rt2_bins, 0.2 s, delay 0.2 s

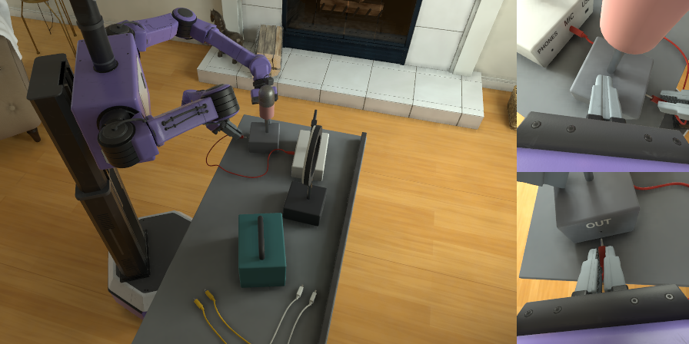R 410 68 40, 67 -24 -71, -33 -94 0, 11. L 530 67 78, -4 -75 -66, -100 6 -1, 0. Base. Camera 257 -1078 1140, 13 64 -75, 97 -22 -2

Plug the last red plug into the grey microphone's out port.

0 129 127 128 128 128 131 255 128 128 128 128 128 128 254 128 128 128
